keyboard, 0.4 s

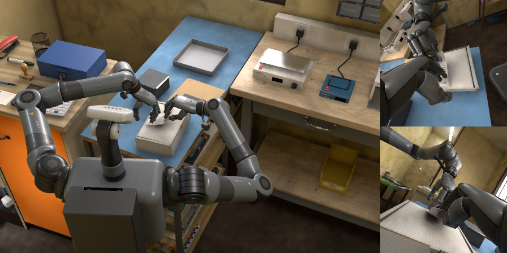R -118 1282 1396, -70 71 12, -65 -70 30, 0, tips 18 32 122, 23 45 123, 6 45 123, -13 48 121. L -206 1295 1394, -19 98 -11, -97 -20 -12, 40, tips 17 -18 123, 26 -75 125, 6 -75 124, -15 -75 121. Base. Camera 2282, -1 69 72, 100 2 0

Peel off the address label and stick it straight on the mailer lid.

R> d8 f11 i1 q2 L> a1 r3 w2 x1
